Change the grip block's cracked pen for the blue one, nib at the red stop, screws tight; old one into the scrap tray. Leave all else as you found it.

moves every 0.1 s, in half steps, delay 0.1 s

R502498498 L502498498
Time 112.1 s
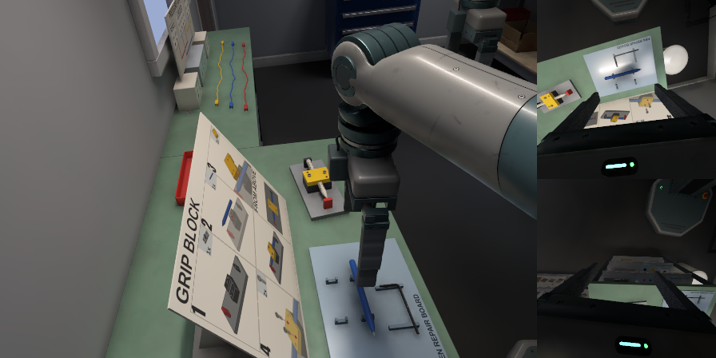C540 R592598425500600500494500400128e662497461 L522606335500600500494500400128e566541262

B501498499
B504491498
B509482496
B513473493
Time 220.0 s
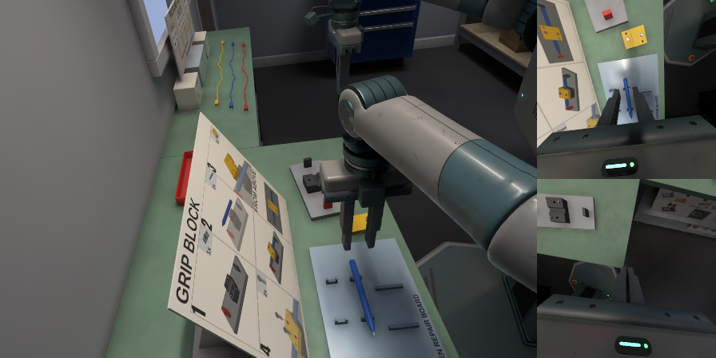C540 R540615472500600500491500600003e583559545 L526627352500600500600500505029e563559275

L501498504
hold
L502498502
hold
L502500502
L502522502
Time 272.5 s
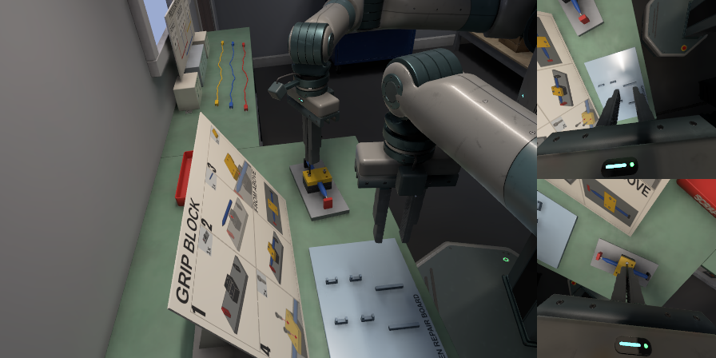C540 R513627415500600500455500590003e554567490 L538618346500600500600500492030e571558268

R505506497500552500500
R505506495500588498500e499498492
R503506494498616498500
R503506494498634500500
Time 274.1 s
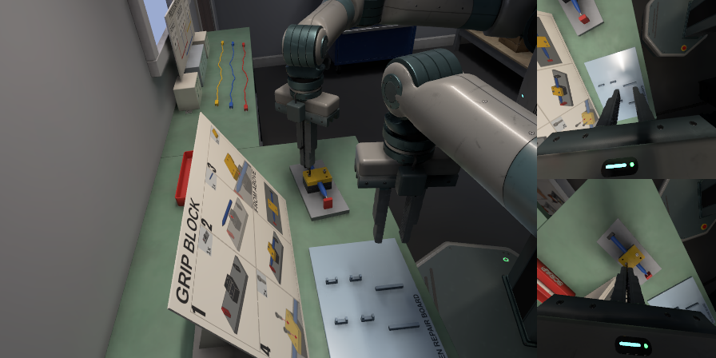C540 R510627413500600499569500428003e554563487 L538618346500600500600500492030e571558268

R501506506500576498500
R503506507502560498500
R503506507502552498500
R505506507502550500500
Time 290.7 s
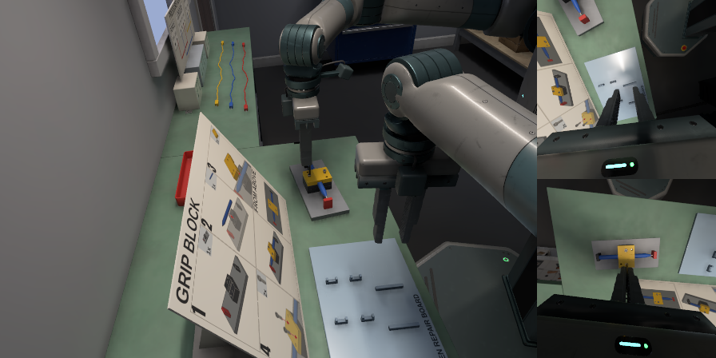C540 R510627414501600499496499400003e554562487 L538618346500600500600500492030e571558268

R503504505502550500500
R503504505500550500500
R503504505500550502500e500496500
R505504505500550502500
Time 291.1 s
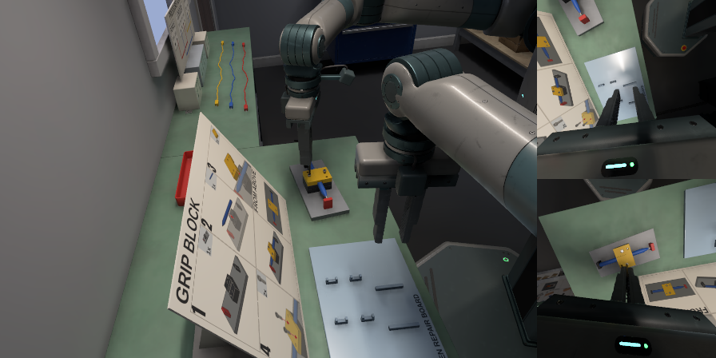C540 R510627415500600500467500405003e554562487 L538618346500600500600500492030e571558268

R505504505500548500500
R505506505500548500500
R503506505500550500500
R503506505500550500500
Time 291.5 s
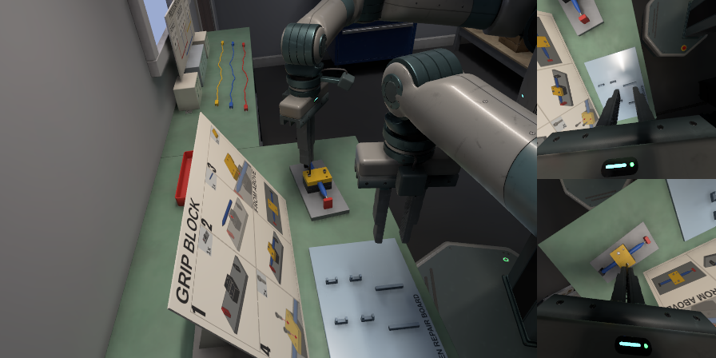C540 R510627415500600500442500418003e554561488 L538618346500600500600500492030e571558268

R503506505500550500500e500494498
R505506505500550500500
R505506505500550500500
R506506503500550500500
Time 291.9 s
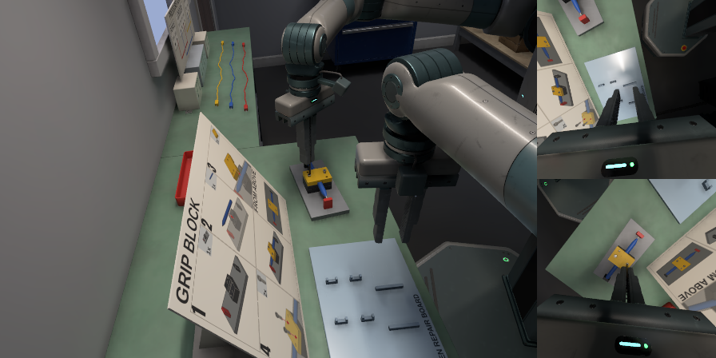C540 R510627416500600500421500439003e555559489 L538618346500600500600500492030e571558268

R506504503500548500500
R506504503500548500500
R506506503500550500500
R506506503500550500500
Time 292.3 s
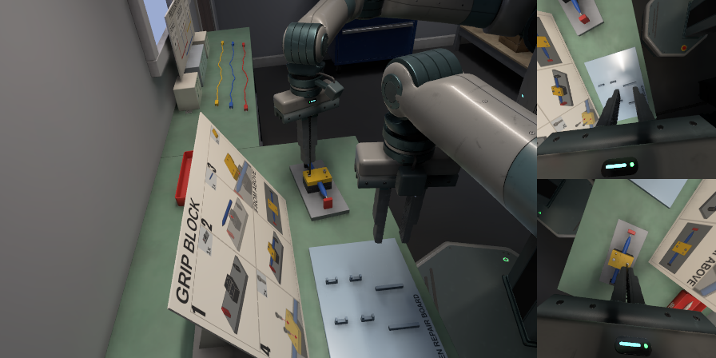C540 R511627416500600499407500463003e555559489 L538618346500600500600500492030e571558268

R506504503500550500500
R506504503500550500500
R506504503500550498500
R506504503500550498500e499496494
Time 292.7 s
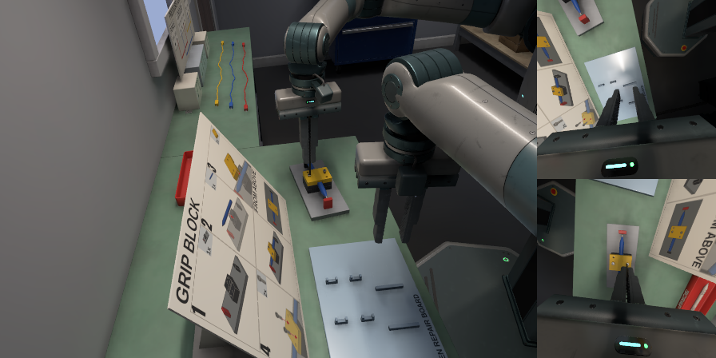C540 R512627416500600499400500492003e555558490 L538618346500600500600500492030e571558268

R506504503500550500500
R506504503502546500500
R504504503500534500500
hold
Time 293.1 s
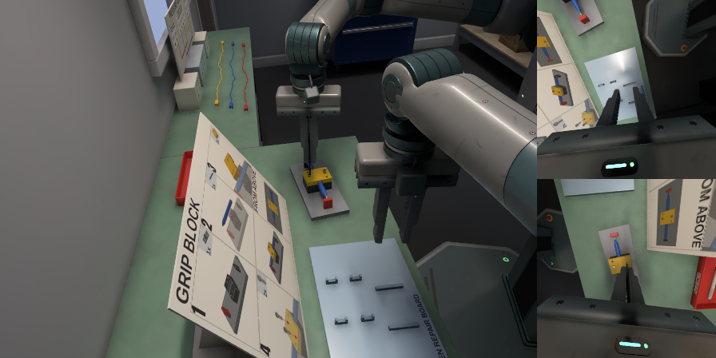C540 R512627416500600499402500520003e555557490 L538618346500600500600500492030e571558268

hold
hold
hold
R502500502502496500500
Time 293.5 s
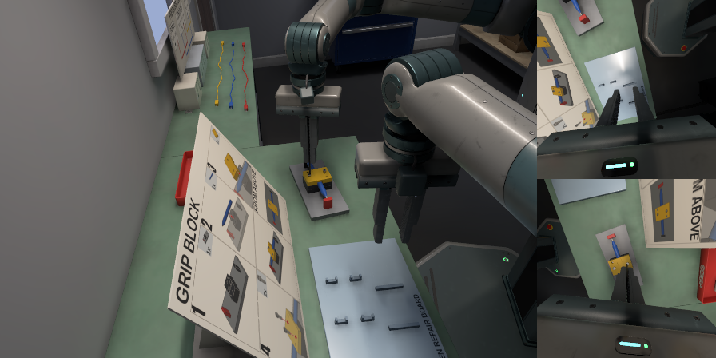C540 R512627416500600499404500527003e555557490 L538618346500600500600500492030e571558268

R502494502502486500500
R500494502500460500500
R498494502500432500500
R496496501500402500500e497512493
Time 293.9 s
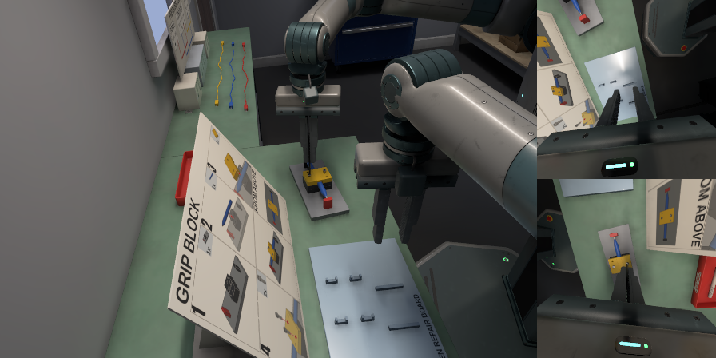C540 R512627416500600500401500513003e555557490 L538618346500600500600500492030e571558268

R494496501500382502500
R492498499500370502500
R494498497500364500500e497516491
R495498495500364500500
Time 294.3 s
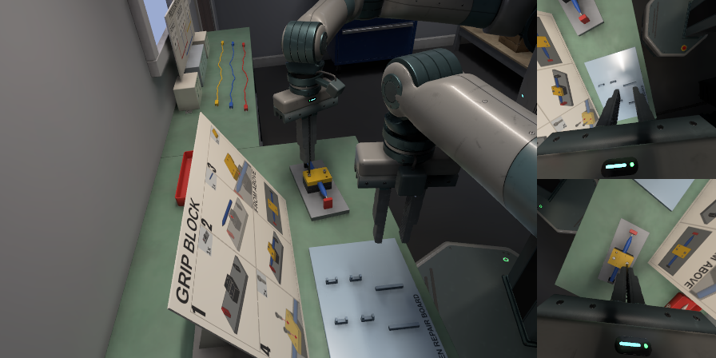C540 R510627416500600500416500445003e555559489 L538618346500600500600500492030e571558268

R497498493500364500500
R499498492500364500500e496514485
R501498492500362502500e496510487
R503500494500378502500e497510491
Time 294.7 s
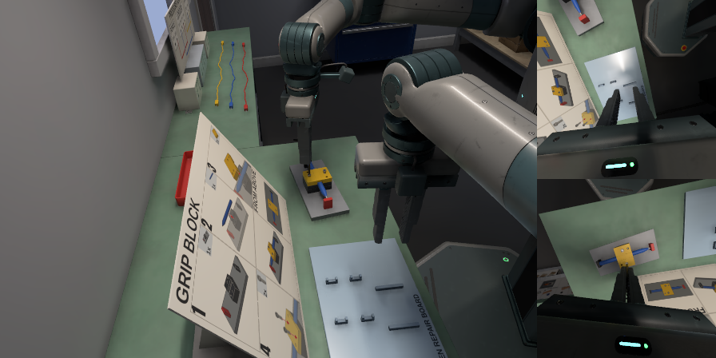C540 R509627414500600500484500401003e554562488 L538618346500600500600500492030e571558268

R503500496500406500500
R502504498500442500500
R502508500500472500500
R502508500
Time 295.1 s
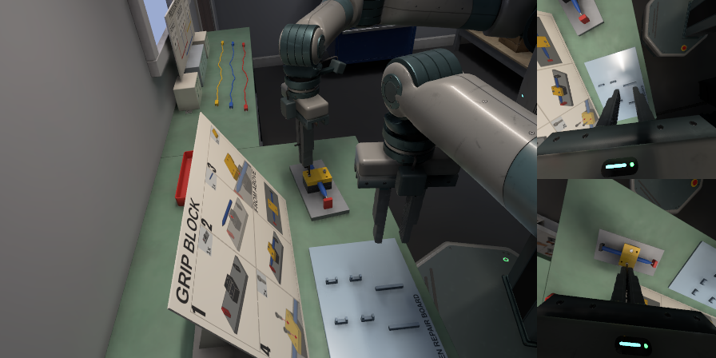C540 R509627414500600500536500407003e554563487 L538618346500600500600500492030e571558268

hold
hold
R502506502
R502506502500508500500
R502504502500516500500
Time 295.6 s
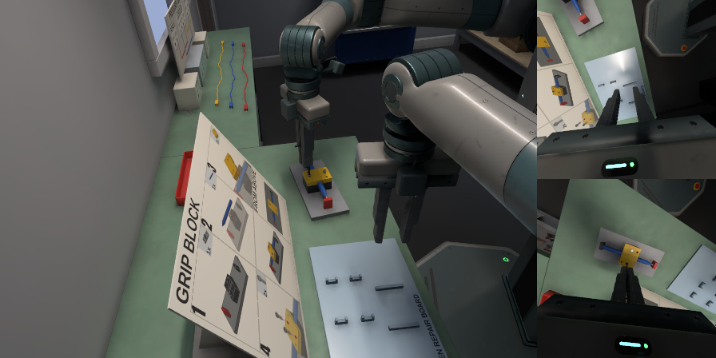C540 R509628413500600500538500408003e554563486 L538618346500600500600500492030e571558268

R501504504500530500500
R501504504500540500500
R501504504500548500500
R501504504500550502500e500496500
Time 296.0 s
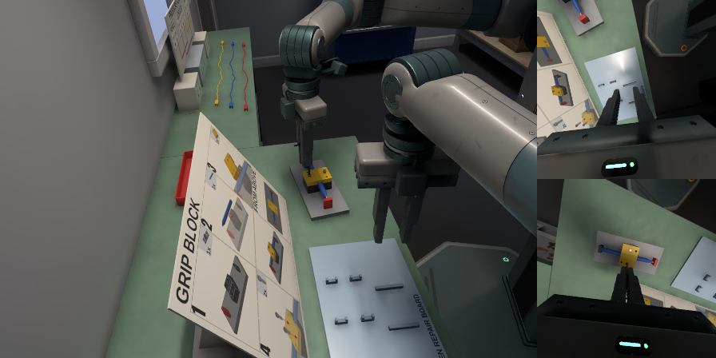C540 R509628414500600500525500403003e554563486 L538618346500600500600500492030e571558268

R503504505500550502500
R503504505500550500500
R503504507500550500500
R503504507500550500500
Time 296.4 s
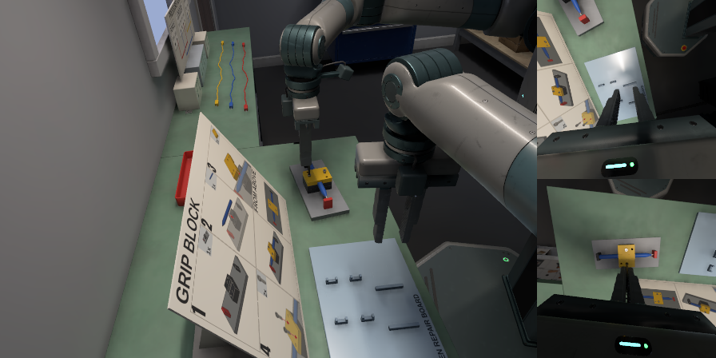C540 R509628414500600500496500400003e554562487 L538618346500600500600500492030e571558268

R503504505500548500500
R503504505500548500500
R503502505500548500500
R503500505500550500500e500494498
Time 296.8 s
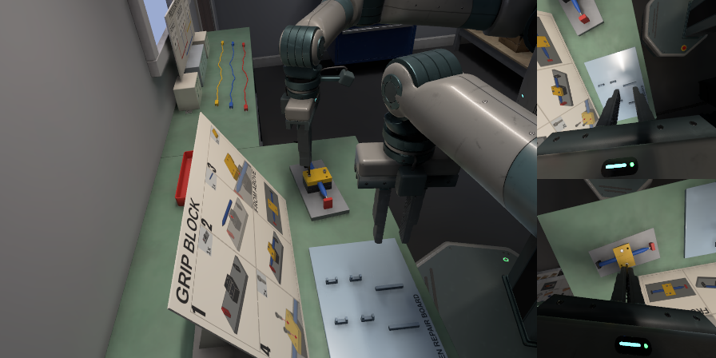C540 R509628415500600500468500405003e554562488 L538618346500600500600500492030e571558268

R503500505500550500500
R503500505500548500500
R503500505500548500500
R505500505500548502500
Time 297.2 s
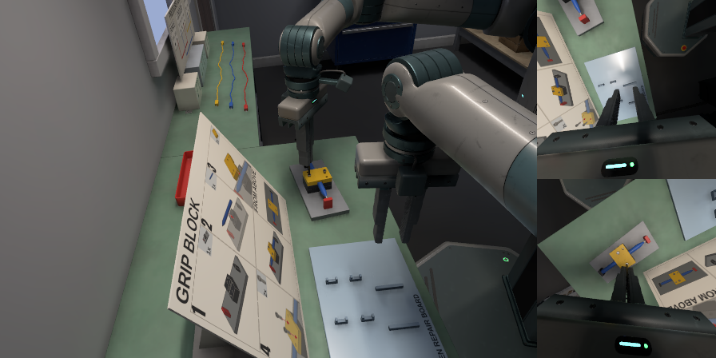C540 R510628415500600500442500419004e554561488 L538618346500600500600500492030e571558268

R505500505500548502500
R506500503500550500500
R504500503500550500500
R504500503500548500500e499494494
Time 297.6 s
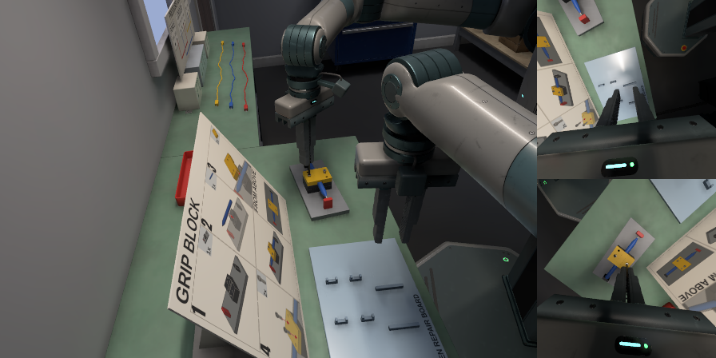C540 R510628416500600500421500438004e554561489 L538618346500600500600500492030e571558268

R504500503500538500500
R504500503500528500500
R504500503500522500500
R504500503500520500500
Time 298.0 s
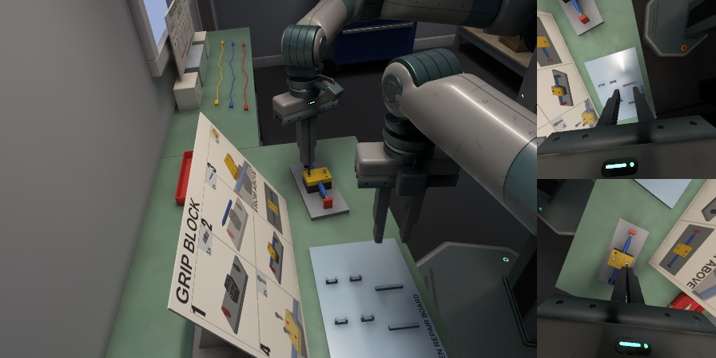C540 R510628416500600500409500458004e555560489 L538618346500600500600500492030e571558268

R504500503500520500500
R504500503500518500500
R504500503500518502500
R504500503500518502500
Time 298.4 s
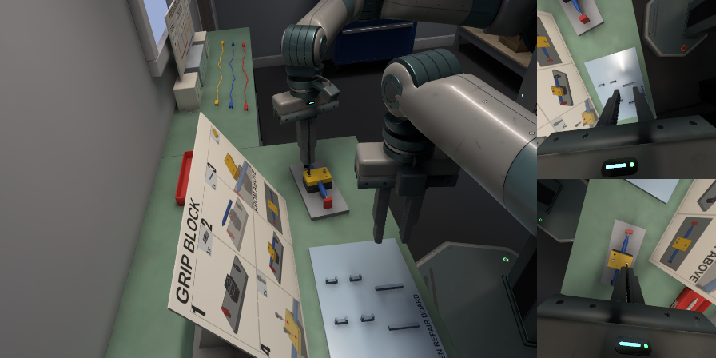C540 R511628416500600500405500468004e555559489 L538618346500600500600500492030e571558268

R504500503500518500500
R502500502500518500500
R502500502500518500500
R504500503500518500500
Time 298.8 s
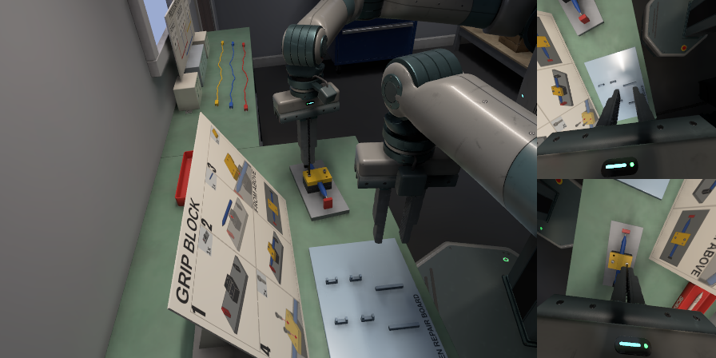C540 R511628416500600500403500477004e555559489 L538618346500600500600500492030e571558268

R504500503500520500500
R504500503500520502500
R502498502500496500500
hold
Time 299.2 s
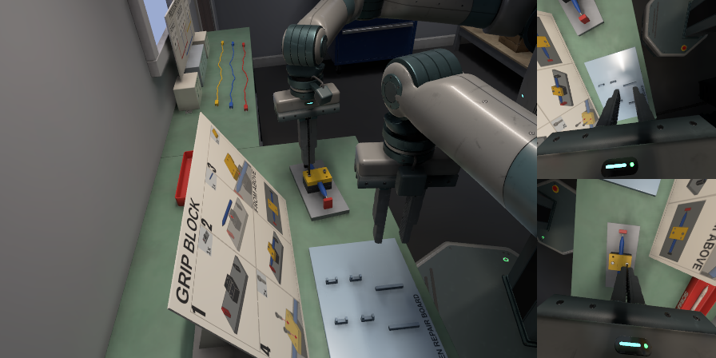C540 R511628416500600500401500486004e555559489 L538618346500600500600500492030e571558268

hold
hold
hold
R502498500500488502500
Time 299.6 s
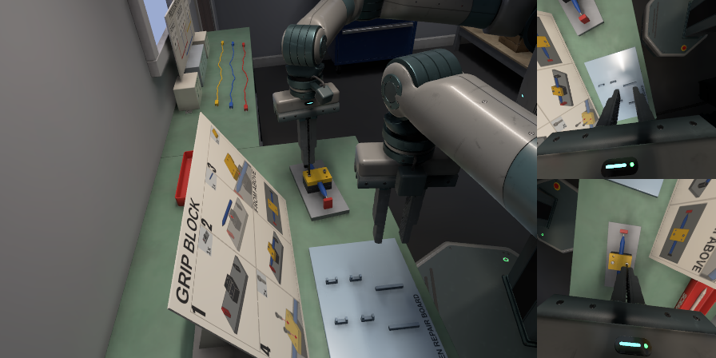C540 R511628416501600500402500482004e555560489 L538618346500600500600500492030e571558268

R502496500500478502500
R502490500500474502500
R502482500500474500500
R502482500500458500500
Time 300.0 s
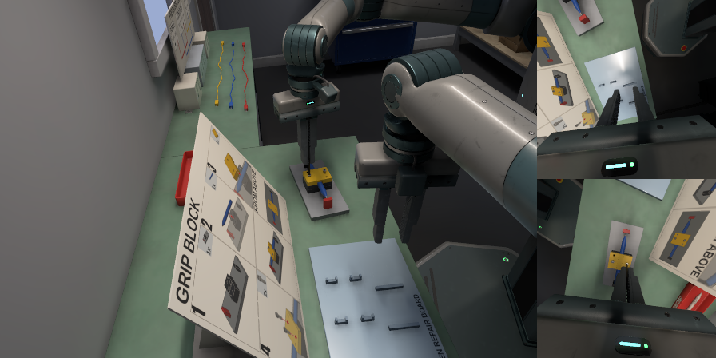C540 R511628416500600500404500472004e555560489 L538618346500600500600500492030e571558268

R500486500500432500500
R500494498500402500500e497508491
R503496496500378500500
R505498495500364500500
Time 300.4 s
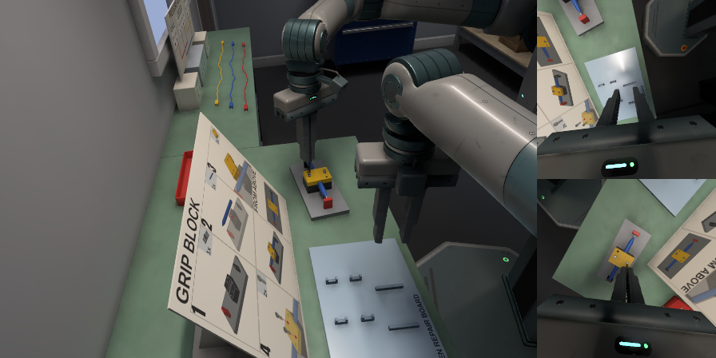C540 R510626416500600500420500440004e555560489 L538618346500600500600500492030e571558268

R509498495500360502500e497510493
R511498496502358502500e499508496
R515498496500358502500e497510495
R517498495500358500500e497514495
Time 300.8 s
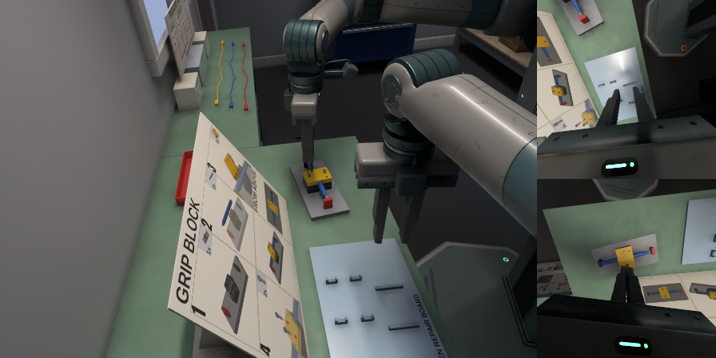C540 R511626415500600500491500400004e554561489 L538618346500600500600500492030e571558268

R519498495500358500500e497512495
R521498497502358500500e498510498
R523498498502358500500e501510504
R524498500500358500500e499512504
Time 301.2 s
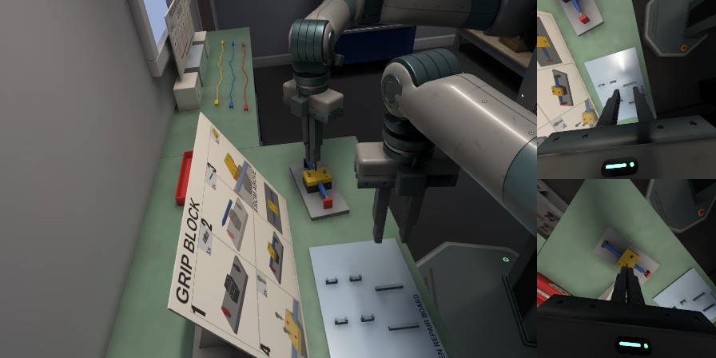C540 R514626414500600500570500429003e554563489 L538618346500600500600500492030e571558268

R526498502500358500500e501510508
R526498504500358500500e501508508
R525498506500358500500
R523498506500358500500
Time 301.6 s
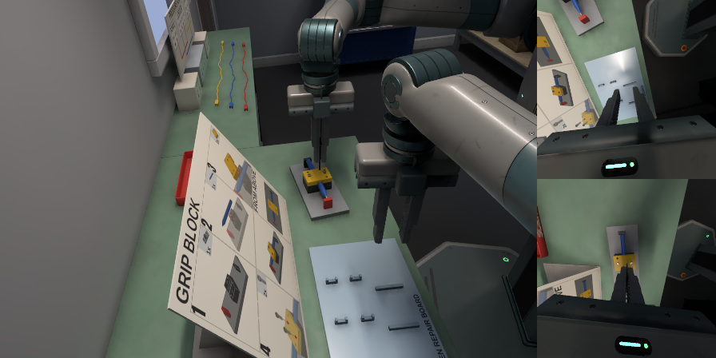C540 R518626414500600500600500507003e554564491 L538618346500600500600500492030e571558268

R521498508500358500500
R517498509500358500500e501510508
R514498511500358500500e501508508
R511498510500358500500e502506511
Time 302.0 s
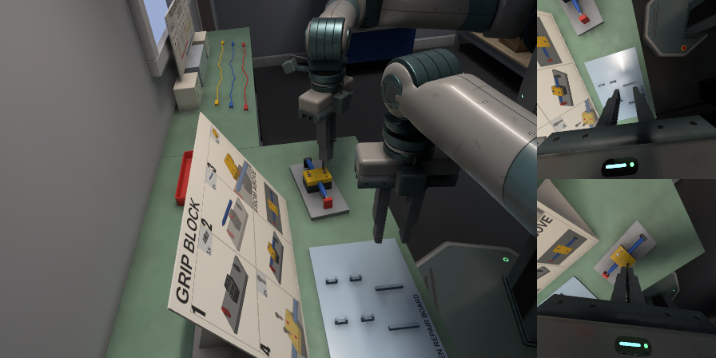C540 R521626415500600500560500580003e555567493 L538618346500600500600500492030e571558268

R508498512500358500500e501512508
R502498511500360500500e501510506
R500498510500364500500e500506502
R501502508500388500500
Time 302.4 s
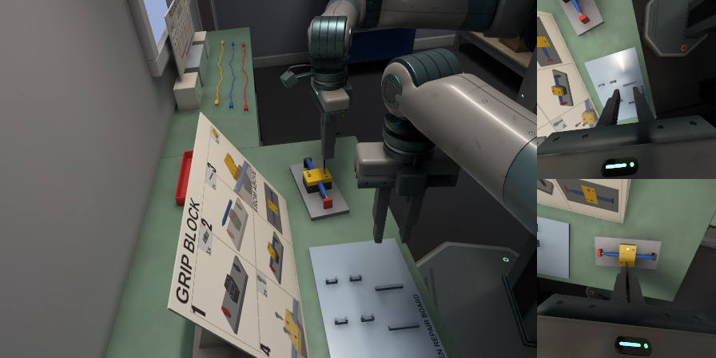C540 R522626416500600500478500598003e555568495 L538618346500600500600500492030e571558268

R501502506500416500500
R501508504500452500500
R502510502
R502510500
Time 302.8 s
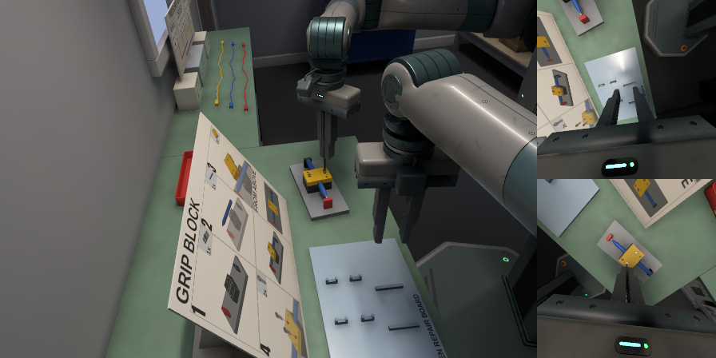C540 R522626417500600500429500571003e555569495 L538618346500600500600500492030e571558268

hold
hold
R504500501500526500500
R504500499500556500500
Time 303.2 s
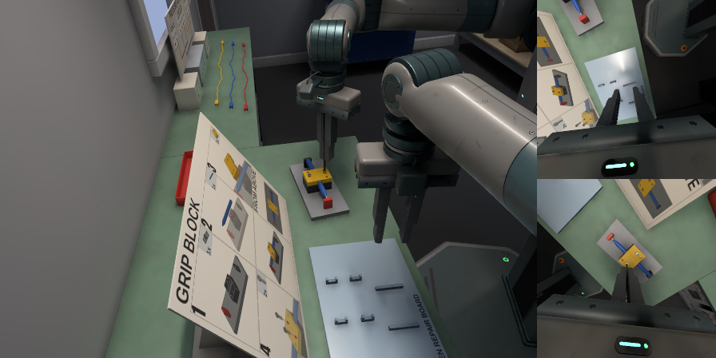C540 R522627417500600500428500569003e555569495 L538618346500600500600500492030e571558268

R505500497500592500500
R505500495500616500500e499496494
R505500493500630500500
R503500492500636502500
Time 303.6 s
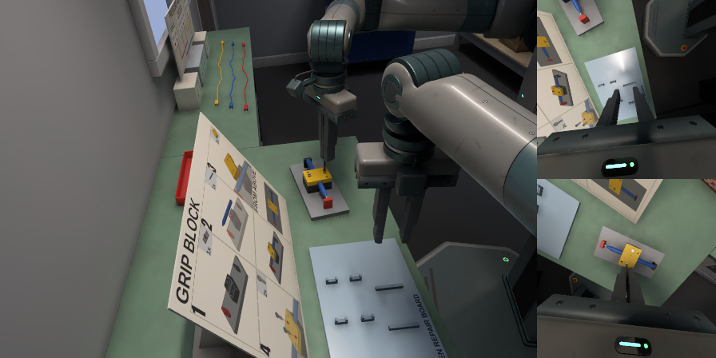C540 R522627417500600500465500594003e555569495 L538618346500600500600500492030e571558268

R501500492500638500500
R499500494500640500500e499494492
R497498493498642500500
R497498495500644500500
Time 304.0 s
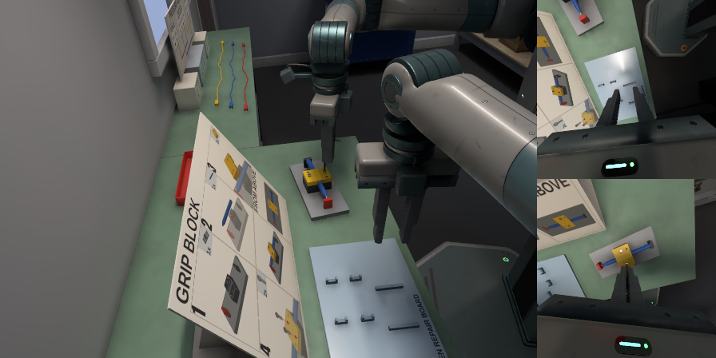C540 R522627415500600500545500589003e555568493 L538618346500600500600500492030e571558268

R494498497500644500500
R494498499500642500500e499488492
R494498501500642500500
R493498503500642500500
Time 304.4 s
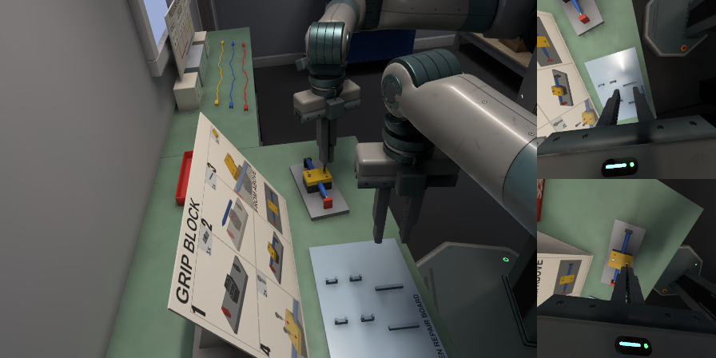C540 R521628414500600500597500523003e554567492 L538618346500600500600500492030e571558268

R495498505500644500500
R495498505500642500500
R497498508500642500500e500488498
R498498510500642500500
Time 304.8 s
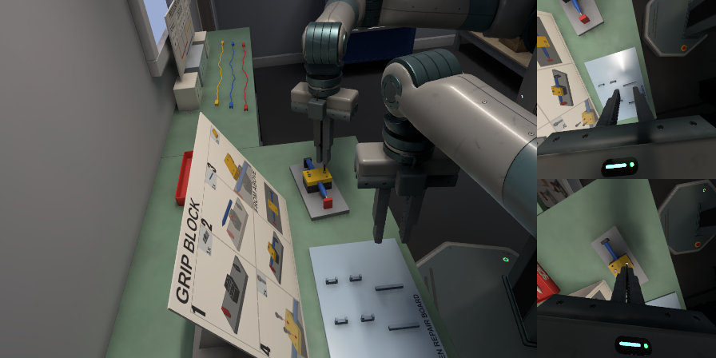C540 R519628414500600499580500441003e555566492 L538618346500600500600500492030e571558268

R500498510500642500500
R500498510500642500500
R502498511500640498500e502492502
R504498511500640498500e502490502
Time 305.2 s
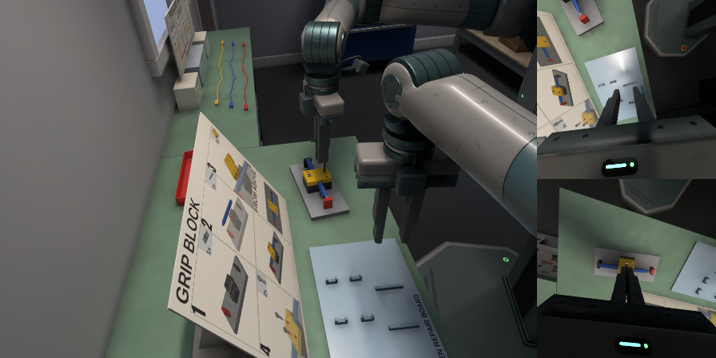C540 R519628416499600500508500400003e555564493 L538618346500600500600500492030e571558268

R507498509500638500500e503484505
R509498508500636500500
R509498506500636500500
R511498506500636500500
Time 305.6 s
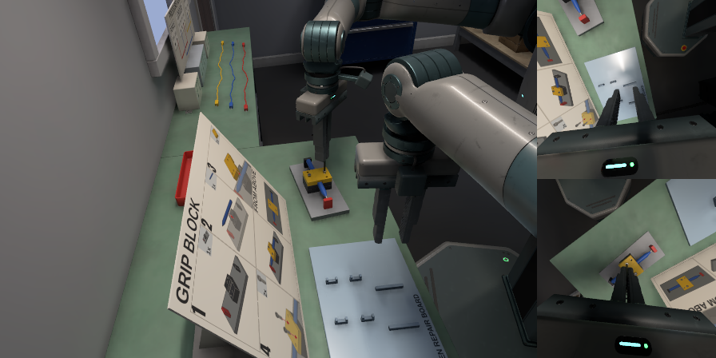C540 R519628417500600500431500428003e556561495 L538618346500600500600500492030e571558268

R510498504500624500500e502488500
R510498502500606500500e502484498
R508494501500572500500e502486498
R506490501500534500500
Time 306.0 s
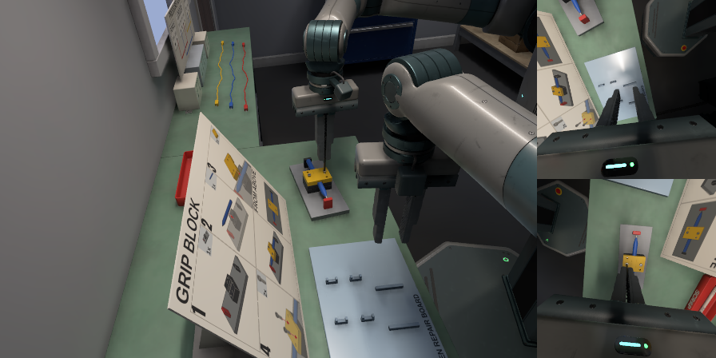C540 R520628418500600500400500495003e556559495 L538618346500600500600500492030e571558268

R502486502498490500500
R500488502498450500500
R498492502500416500500
R494498499500388500500
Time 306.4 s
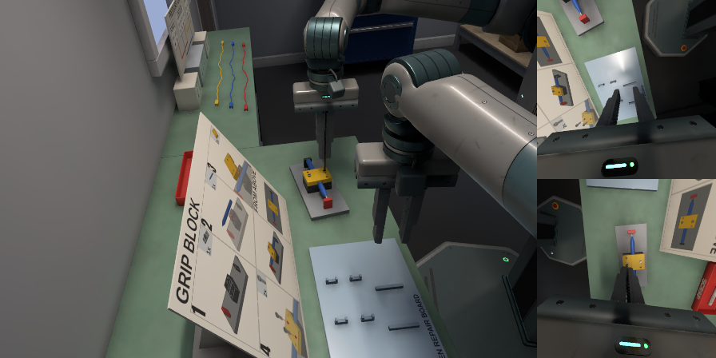C540 R521626418500600500400500499003e556558496 L538618346500600500600500492030e571558268

R494498497500372500500e495516491
R495500495500364500500
R497498495500362502500
R499498494500360502500
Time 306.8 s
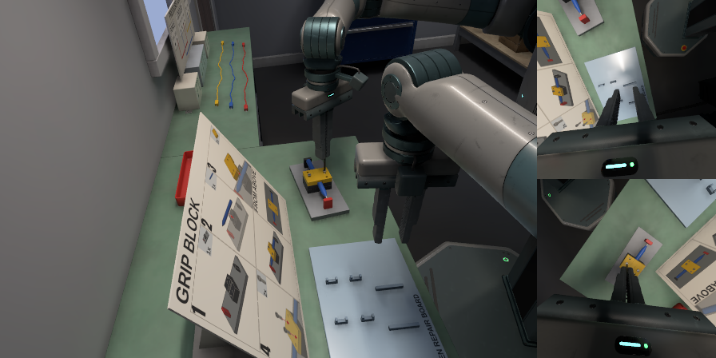C540 R519626417500600500425500433003e556560495 L538618346500600500600500492030e571558268

R499498494500360500500e496512487
R501500492502360500500
R503498492502362500500
R505498493500362502500
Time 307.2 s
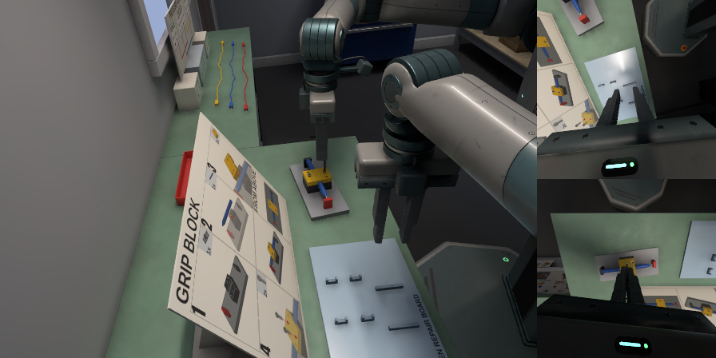C540 R519626416500600500501500400003e555563493 L538618346500600500600500492030e571558268

R507498495500362500500e499510496
R509498495500362500500
R511498496500362500500
R511498498500360500500
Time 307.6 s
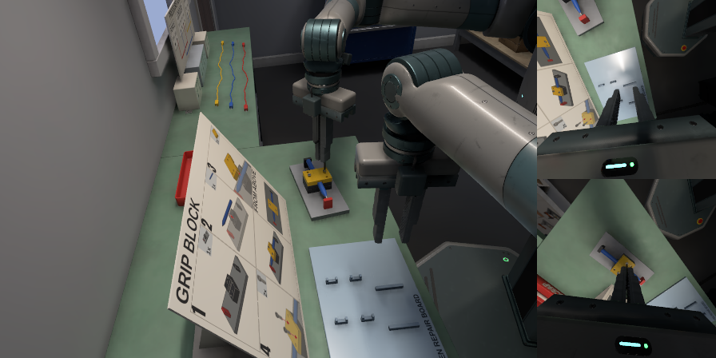C540 R519626415500600500575500434003e555565492 L538618346500600500600500492030e571558268

R510498500500360500500e498510498
R510498502500360502500e498504498
R510498504500362502500e500504502
R511498506500362500500e500508502
